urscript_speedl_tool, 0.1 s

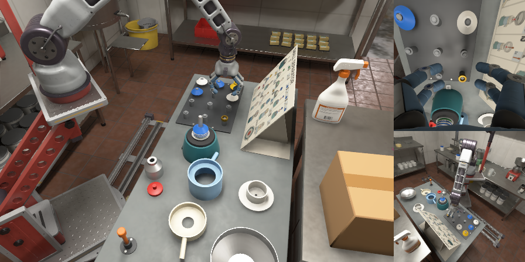R 103 708 939, 0 100 0, 98 0 -20, 59, tips 18 -37 138, 18 37 138, -18 38 137, -18 -38 138. Base. Camera 1625, -2 71 70, 100 3 0

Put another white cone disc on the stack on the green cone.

speedl(in_tool([0.205, 0.048, 0.076, 0.00, 0.00, 0.00]), a=5)
rq_move(136)
set_thumb([0.000, 0.000, 0.000])
set_index([0.000, 0.000, 0.000])
set_middle([0.000, 0.000, 0.000])
set_ring([0.000, 0.000, 0.000])
set_base([0.000, 0.000, 0.00])
